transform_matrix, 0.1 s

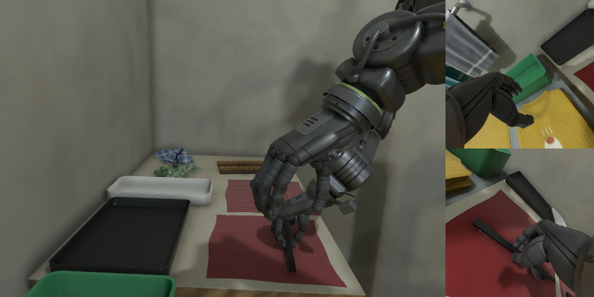R 417 79 17, 4 -6 -100, 99 -11 5, 7, tips 11 29 104, 19 48 105, 6 49 105, -8 36 47, -18 35 43. L 463 346 217, 0 0 -100, -98 -17 0, 50, tips 12 -8 104, 18 -71 106, 3 -71 105, -10 -71 102, -23 -73 92. Base. Camera 529 714 373, 5 -97 -24, -100 -6 2
right matrix: 0.109 0.993 0.044 0.417 0.992 -0.106 -0.061 0.079 -0.056 0.051 -0.997 0.017; gripper: 0.007; thumb: 0.011 0.029 0.104; index: 0.019 0.048 0.105; middle: 0.006 0.049 0.105; ring: -0.008 0.036 0.047; little: -0.018 0.035 0.043
left matrix: 0.174 -0.985 -0.005 0.463 -0.985 -0.174 -0.001 0.346 0.000 0.005 -1.000 0.217; gripper: 0.050; thumb: 0.012 -0.008 0.104; index: 0.018 -0.071 0.106; middle: 0.003 -0.071 0.105; ring: -0.010 -0.071 0.102; little: -0.023 -0.073 0.092
base: 0.000 0.000 0.000

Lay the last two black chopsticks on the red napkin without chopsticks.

right gripper: 0.000; thumb: 0.012 0.029 0.104; index: 0.019 0.047 0.105; middle: 0.006 0.048 0.105; ring: -0.009 0.036 0.047
left matrix: 0.174 -0.985 -0.005 0.462 -0.985 -0.174 0.000 0.346 -0.001 0.005 -1.000 0.217; middle: 0.003 -0.070 0.105
